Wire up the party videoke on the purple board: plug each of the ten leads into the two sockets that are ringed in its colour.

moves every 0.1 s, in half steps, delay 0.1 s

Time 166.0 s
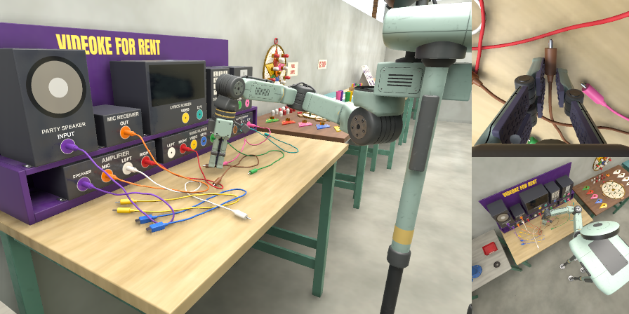C518 R484579497481598498490500600013e562536557

R500478500
R500494500
hold
hold
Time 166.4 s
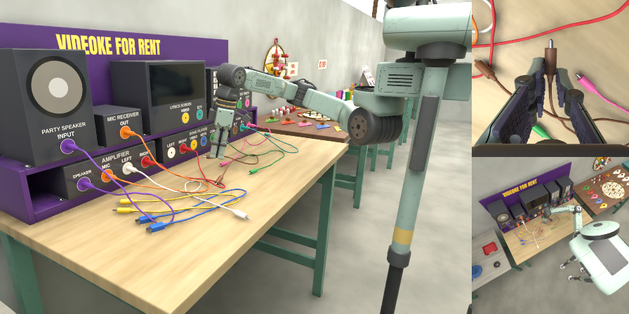C518 R484574497482598498490500600013e561535557

R510488525e522492508
R520474550501502502500e545490517
R529470567500506500500e555492520
R530476568500510500500e556496519
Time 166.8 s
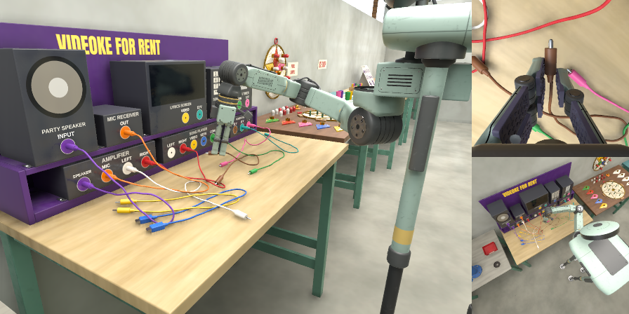C518 R486572502481598498491500600013e566534559

R530478571500514500500e558496517
R531482570502516499500e553498514
R531486573502518499500e553496511
R529488574499518498500e554498510
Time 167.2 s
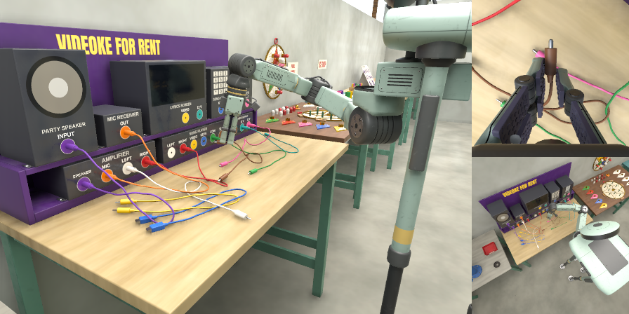C518 R494566518481598500502500600013e581533563

R529490574500518500500
R529492574502520499500
R530494571502520499500
R531496573500520500500
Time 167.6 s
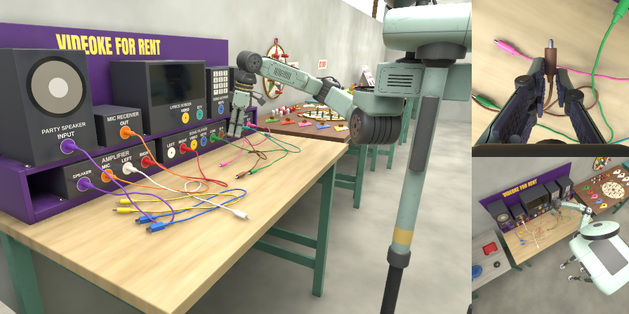C518 R500565534481598503516500599013e592534565

R528498573500520500500e545500502
R528500573502520499500e541496500
R528502573502520499500e538500500
R529504574500520500500e538506500
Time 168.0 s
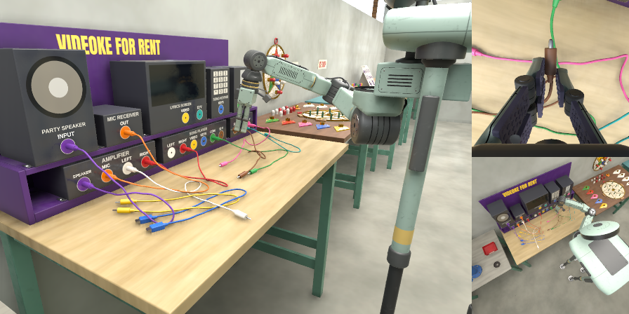C518 R507564550482598505530500595013e601535565

R528506575500520500500e536508499
R527508574500518500500e530508499
R524512574502518499500e527508499
R523518576502516499500e524508498
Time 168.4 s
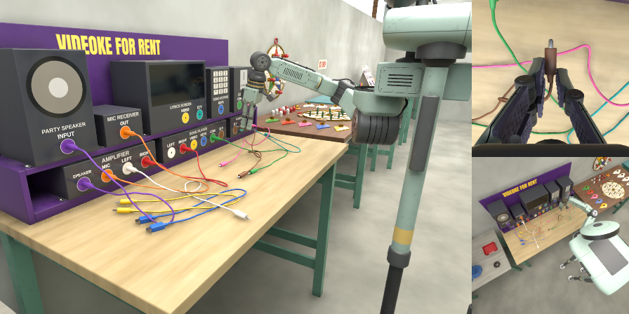C518 R512566566483598507543501590013e608536565

R519524574502514499500
R511526571501512502500
R500532560
R490532544
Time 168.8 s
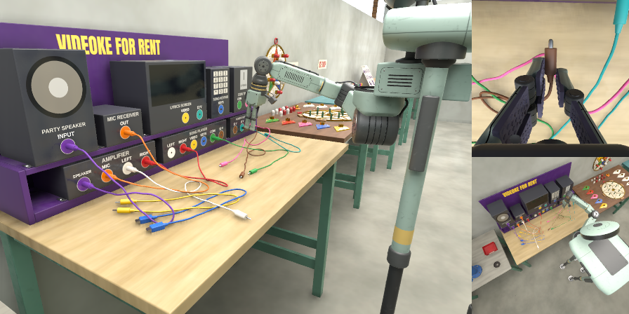C518 R516571582484598509552501585013e610540565

R489522522502500499500
R495508507
hold
R500498500
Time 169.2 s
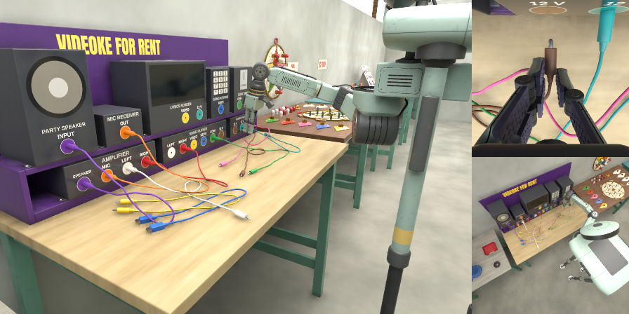C518 R514575586485598509552500585013e609541565

hold
hold
R491498502500498500500
R481498505
R478498508500498500500
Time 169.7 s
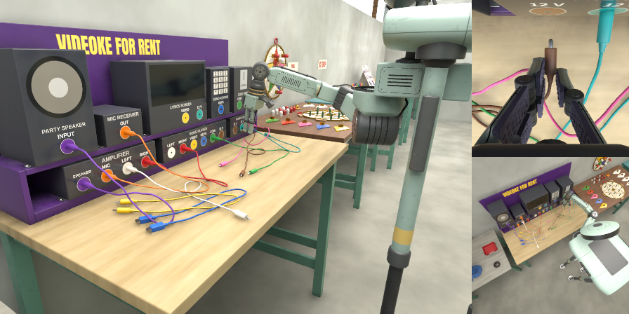C518 R513574586484598509552500586013e607541565

R480500511e480488501
R483500511e487490500
R486500509
R491500505
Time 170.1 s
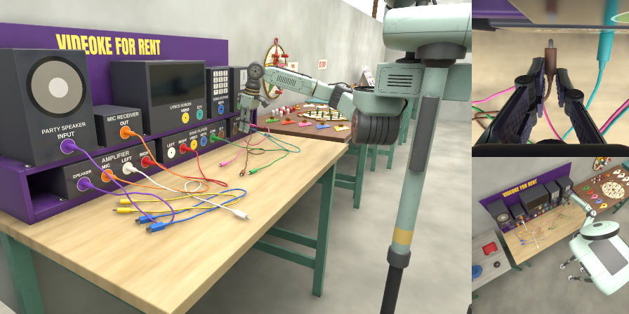C518 R509574588484598509551500586013e604539565

R493500503
R493500503
R494500502
R495500504
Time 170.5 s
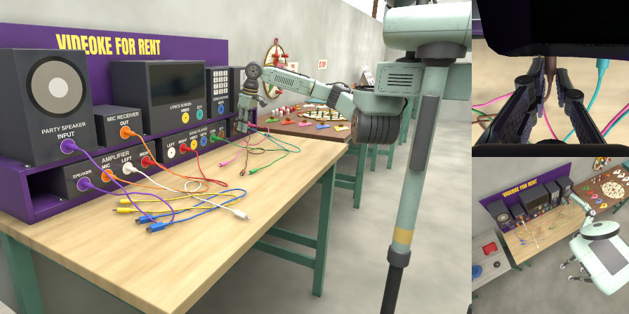C518 R508574589485598509551500586013e602539565

hold
hold
hold
R489498506
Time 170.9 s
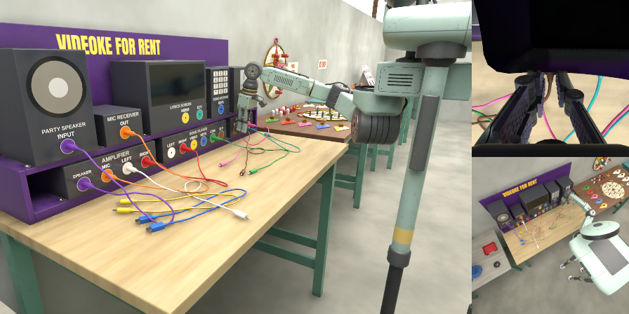C518 R507575589485598509551500586013e601539565

R482500510503500503500
R480500511504500505500
R484500508
R482498510502500506500
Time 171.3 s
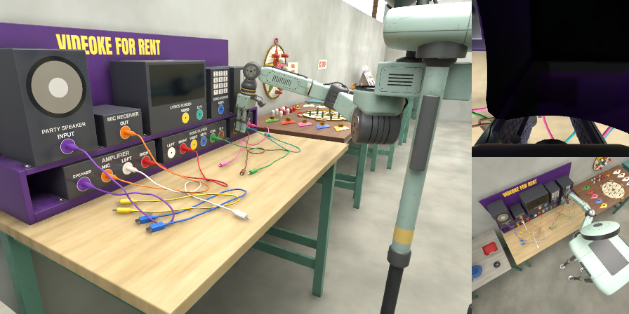C518 R506575590485598509551500586013e599539565

hold
hold
hold
R494498502504500505500
R502498499503500503500
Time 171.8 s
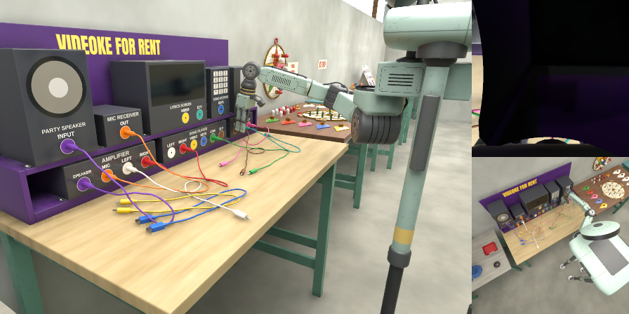C518 R506575590485599509551500586013e599539565

R503498497501500502500
hold
hold
R500500500
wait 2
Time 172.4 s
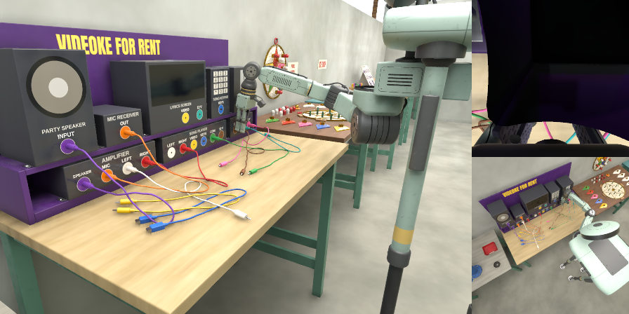C518 R506575590484598510551500586013e600540565

hold
R502500499500500500525
hold
hold
hold
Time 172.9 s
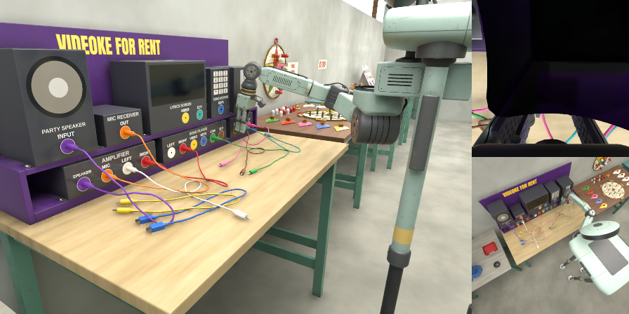C518 R506575590484598510551500586020e600540565

hold
hold
R502488493
R509462477499498498500
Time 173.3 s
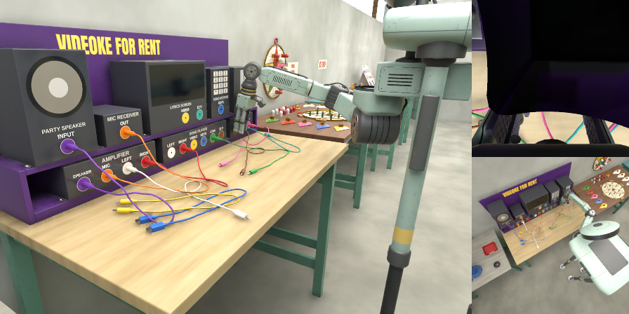C518 R506575590484598510551500586038e600540565

R509442454499490498500
R493444425500470500500e497474497
R479458401500450500500e483482498
R471478395499438498500e477482498
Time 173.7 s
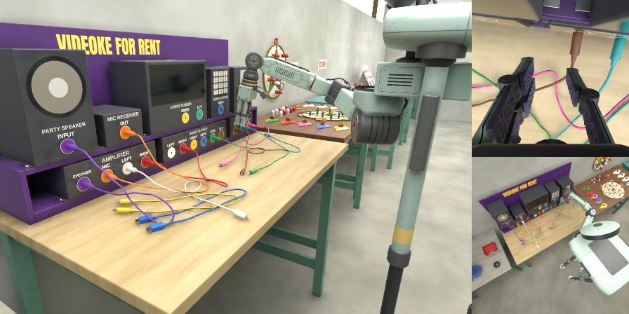C518 R505563575483598506533499594038e600535565

R469488392499432498500e476476496
R472498396499432498500e472486497
R474502395499430498500e463502499
R475506396499430498500e458508498
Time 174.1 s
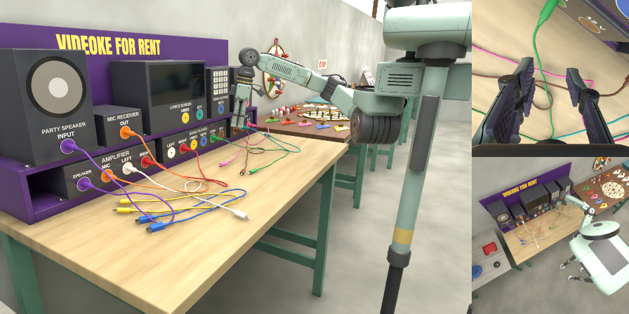C518 R499562552483599498483499598038e594532564

R475508394499428498500e451508496
R475512394499432498500
R474516392500434500500
R477524395500440500500
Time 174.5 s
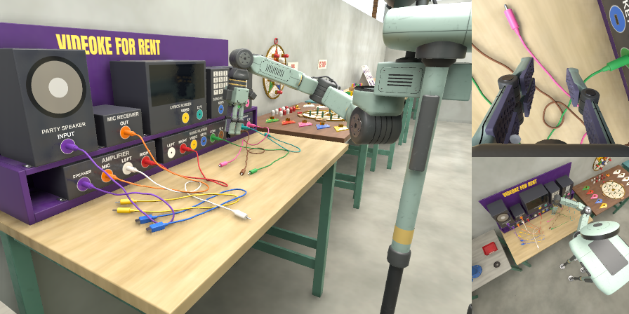C518 R494564530488599490437500578038e582535563

R478528407500452500500e444512489
R484532433499472498500
R490530456500488500500
R496518480498496501500
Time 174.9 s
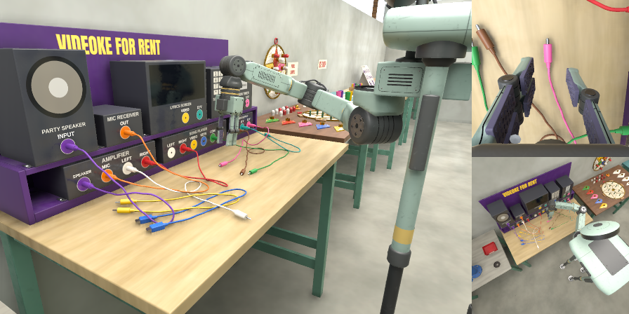C518 R490570515491599488420500560038e573537561

hold
hold
R498500501
R498502501500500500492
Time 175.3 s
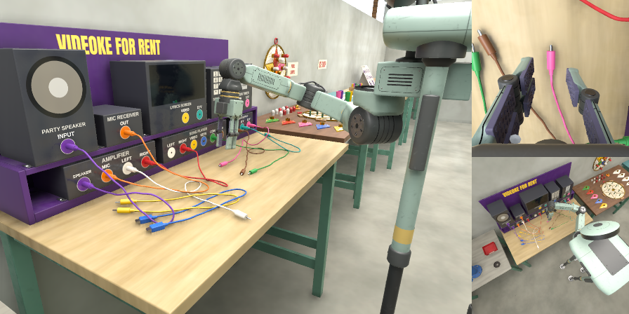C518 R490571514490599487420500560038e572538561

R503520503
R506542508
R506556511
R506558511e514526504
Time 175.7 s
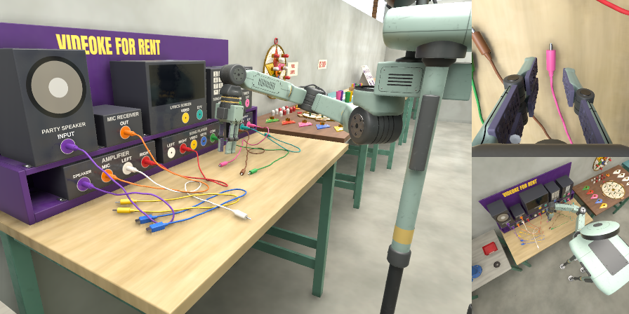C518 R491577515490599487420500559030e573541562

R505550506
R501534502
R500518500
hold
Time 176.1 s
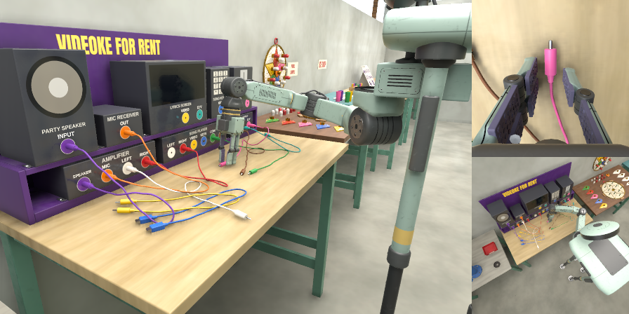C518 R491586516490599487420500559030e576546563

hold
R500504500500500500470
hold
hold
hold
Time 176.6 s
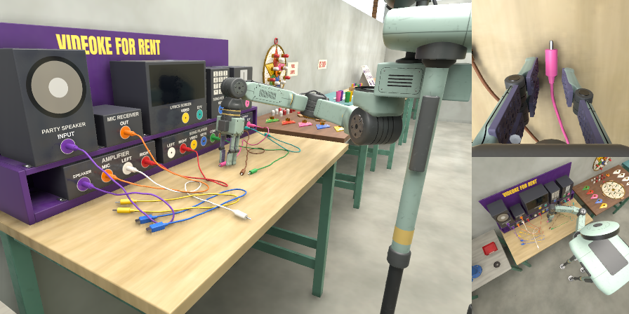C518 R492586515491599487420500559025e576547563

hold
hold
hold
hold
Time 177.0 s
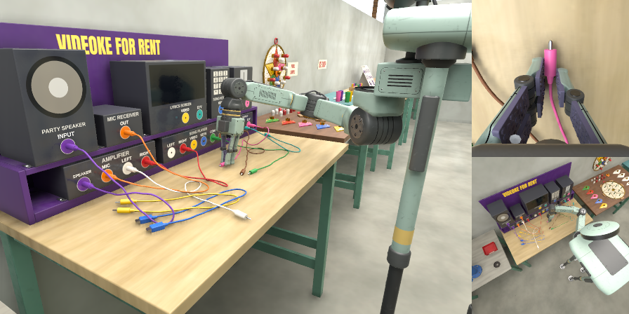C518 R492587515491599487420500559013e576547563

R500492503
R500472503
R498452501
R499442498
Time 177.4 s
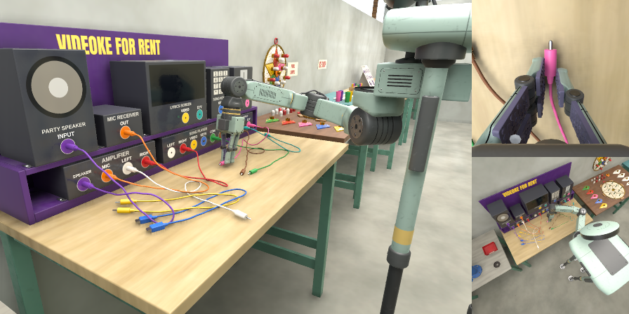C518 R492583516490599487420500559013e575544563

R499450498e492470496
R500474500e499478498
hold
hold
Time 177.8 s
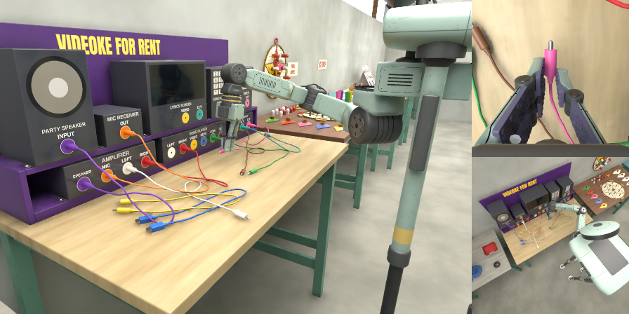C518 R491575516490599487420500559013e575540562

R500500500
R504488505
R512464521
R519446536500502500500e525466503
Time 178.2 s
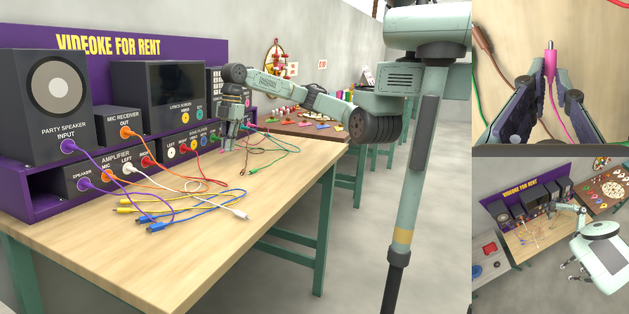C518 R492574516490599487420500559013e575540562

R525440547500506500500e542442502
R527440553500514500500e547442501
R531444554500518500500e544460500
R534450558500522497500e548464499
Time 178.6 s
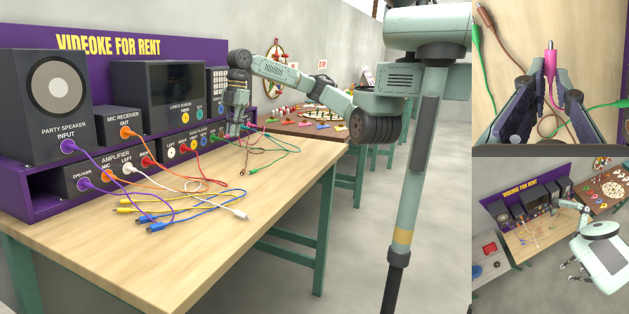C518 R497562525490599488423500563013e583530563

R535454559500524497500e556448493
R535454562500526500500e558450492
R538456562500528500500e553466493
R538460562500530500500e546478493
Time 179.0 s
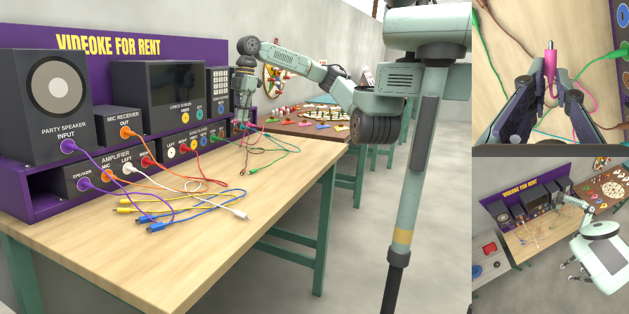C518 R505550540488599490437500578013e597520562

R538462562502530499500e542484494
R539462564502532499500e541482493
R539466564502532499500e539480491
R539468564500532500500e538482490
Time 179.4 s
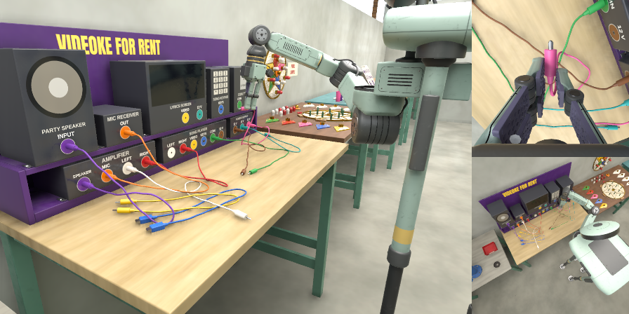C518 R513542553486599493457500590013e606516560

R539468564500534500500e535482489
R540470565500534500500e532484489
R540472568502534499500e528482487
R540474568502534499500e524484488
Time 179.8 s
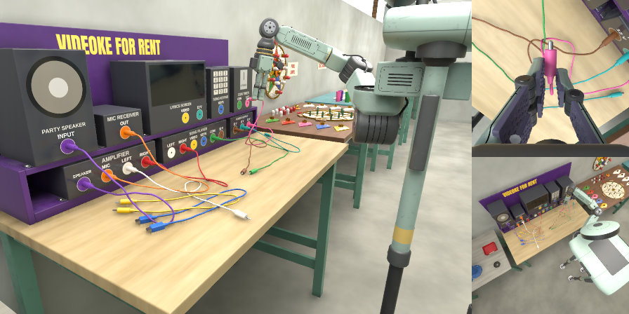C518 R521536565485599496477501597013e612513558

R541476570502534499500e522486490
R541478570502536499500e520486489
R538482569502534499500e514486491
R538484572500534500500e511488491
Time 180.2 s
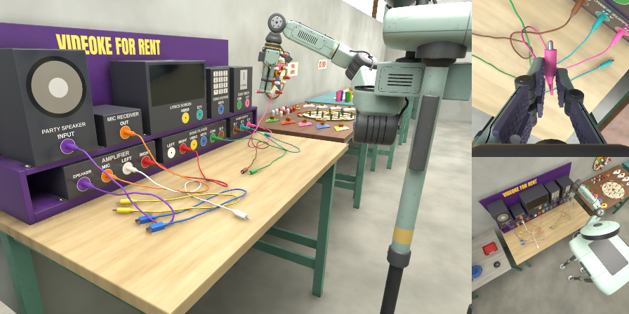C518 R530530582485599501506500600013e617510556

R537488573500534500500e503490495
R532496574502534499500e499492496
R526506577503534500500
R514520571503534500500
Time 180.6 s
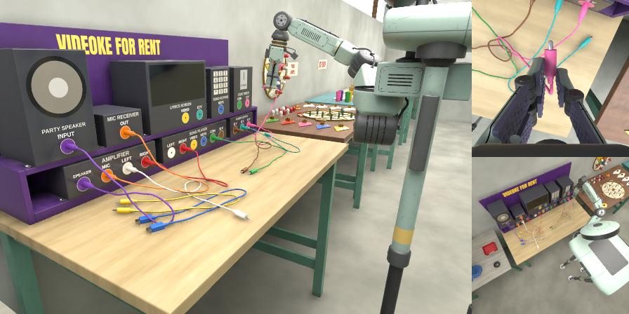C518 R537528596486599503528501596013e617508555

R494540559502532499500
R472556541502526499500
R454564519500518500500e474520513
R448560503501508502500
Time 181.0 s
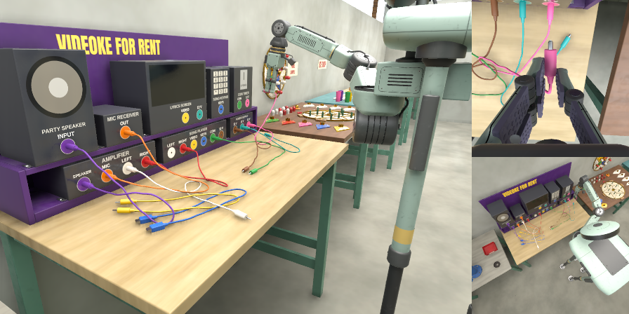C518 R535538609487599507550500587013e611512558

R451552496
R462542497
R479522499500500500500
hold
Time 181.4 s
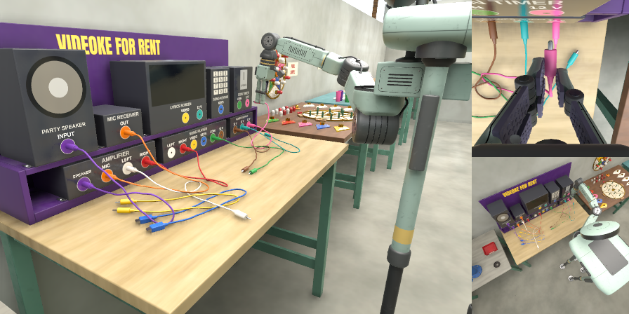C518 R526548609487599508552500585013e608516560

hold
hold
R488500504
R476500512
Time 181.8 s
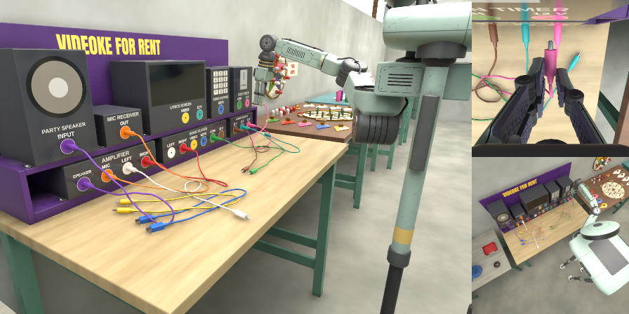C518 R526548609487599508552500585013e608516560

R476500512
R485500510
R491500508
R491500505
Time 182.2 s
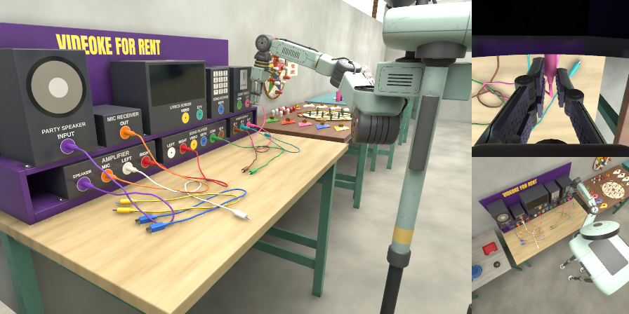C518 R522548611487599508552500585013e602516560

R493500503
R494500502
hold
hold
